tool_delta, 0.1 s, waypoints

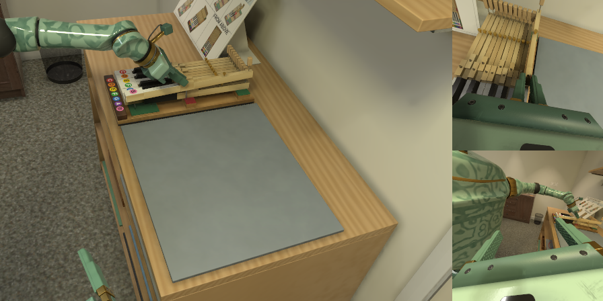R -191 573 304, -52 7 85, 77 -38 50, 110. L -53 701 1007, 67 69 27, 38 -1 -93, 11. Base. Camera 814, 7 69 72, 99 -10 0

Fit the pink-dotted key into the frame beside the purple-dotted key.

R500500500500500500500 L498500502500500500489 B500500500
